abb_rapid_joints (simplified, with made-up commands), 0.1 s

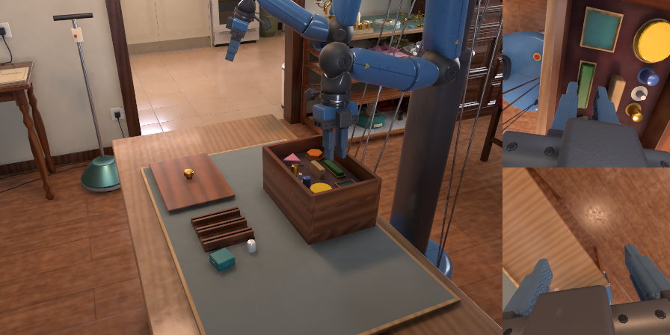R joints 18 2 121 0 -103 0, 471 -343 1022, 32 -11 -94, -31 -95 0, 94. L joints 12 -13 121 -8 -107 85, 338 299 935, -2 13 -99, 99 17 1, 23. Torso joints 791. Base. Camera 726 1176 1436, -18 -85 -50, -98 21 -2
T_ROB_R: MoveAbsJ [18.0,1.7,120.6,-0.1,-102.6,-0.2], v10, fine, tool0;
T_ROB_R: g_MoveTo 94.0;
T_ROB_L: MoveAbsJ [11.8,-13.2,121.1,-7.9,-107.1,85.4], v10, fine, tool0;
T_ROB_L: g_MoveTo 22.9;
Set_torso [791.5];
Set_base [0.0,0.0,0.0];

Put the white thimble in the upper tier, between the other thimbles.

T_ROB_R: MoveAbsJ [17.9,1.8,120.4,-0.1,-102.6,-0.1], v10, fine, tool0;
T_ROB_L: MoveAbsJ [12.3,-9.5,122.2,-8.7,-110.9,82.6], v200, fine, tool0;
T_ROB_L: g_MoveTo 30.9;
Set_base [0.1,0.0,0.0];
